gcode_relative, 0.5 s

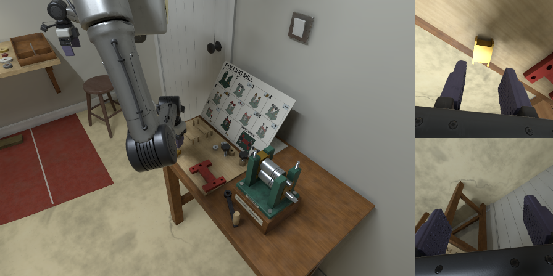R 392 -400 289, 0 0 -100, 0 -100 0, 94. L -67 87 85, 0 0 -100, -82 57 0, 44. Base. Camera -116 827 767, -9 -73 -67, -99 11 0

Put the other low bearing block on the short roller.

T2 G91 G1 X2.1 Y-1.7 Z-16.6 A0.1 B0.0 C0.4 S43.9
